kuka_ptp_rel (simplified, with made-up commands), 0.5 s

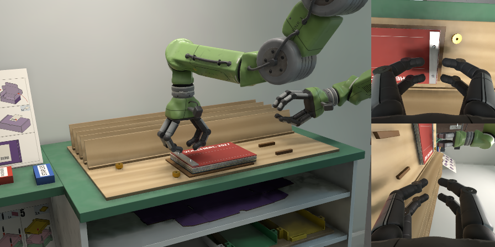R joints 14 -22 47 42 -132 101 33, 445 -37 931, 26 94 -21, 1 22 98, 19, tips 18 -17 147, 18 17 147, -18 17 147, -18 -18 147. L joints 21 -26 50 71 141 116 31, 395 316 879, 0 0 -100, -1 100 0, 30, tips 18 23 130, 18 -23 131, -18 -22 131, -18 23 131. Torso joints 846. Base. Camera -649 799 1257, 88 -41 -25, -43 -90 -3

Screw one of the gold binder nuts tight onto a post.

R: GRIP(19.0)
L: PTP_REL {A1 0.02, A2 -0.67, A3 1.61, A4 0.65, A5 -1.35, A6 2.41, A7 -1.37}
